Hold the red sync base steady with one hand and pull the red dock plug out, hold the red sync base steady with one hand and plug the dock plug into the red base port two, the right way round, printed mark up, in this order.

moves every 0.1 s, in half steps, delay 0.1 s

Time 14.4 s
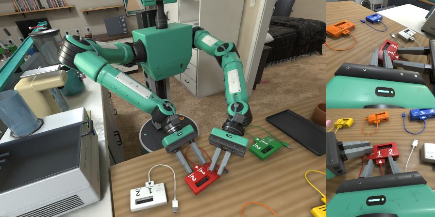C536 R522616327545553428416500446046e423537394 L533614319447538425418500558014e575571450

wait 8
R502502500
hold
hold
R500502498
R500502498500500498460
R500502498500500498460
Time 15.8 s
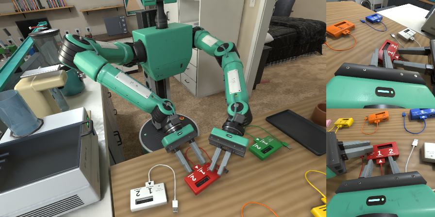C536 R522616327546553429416500446046e423536394 L533614319447538425418500558014e575571450

R500502498500500500460
R500502498500500502474
hold
R498502502
R495502506
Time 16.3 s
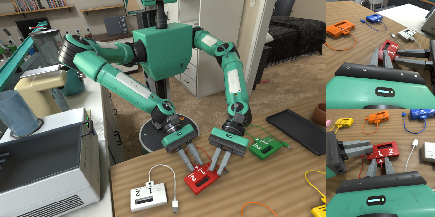C536 R522616328546553429416500446025e423537394 L533614319447538425418500558014e575571450

R493502511
R490502515
R485502510
R484502500
R479502490
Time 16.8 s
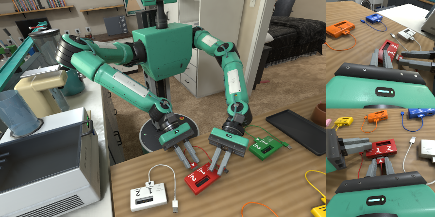C536 R519616330546553429416500446025e420537395 L533614319447538425418500558014e575571450

R476500483 L493542505
R478500480
R482502480
R490504485e492510497
R497502490
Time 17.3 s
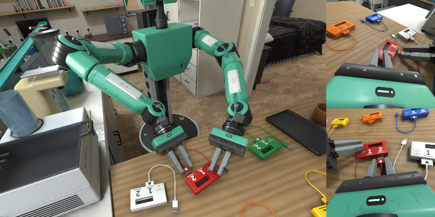C536 R513616326546553429416500446025e416537396 L533614319447539425418500558014e575571450

R501502494
R502502496
hold
hold
hold
R502502496500502500500
